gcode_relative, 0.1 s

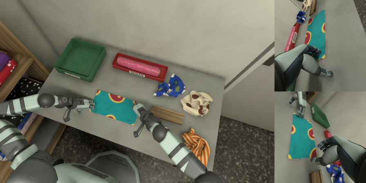R 456 -89 114, 8 10 -99, 64 76 13, 39, tips 12 14 105, 18 66 105, 3 66 106, -11 65 102. L 398 217 23, -8 11 -99, -65 75 13, 70, tips 13 2 104, 18 -80 105, 3 -80 105, -11 -81 103. Base. Camera 220 -182 957, 39 15 -91, 34 -94 -1

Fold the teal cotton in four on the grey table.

T1 G91 G1 X0.0 Y0.0 Z0.0 A0.0 B0.0 C0.0 S39.6
T2 G91 G1 X-0.1 Y0.4 Z-1.6 A0.0 B0.0 C0.0 S70.1
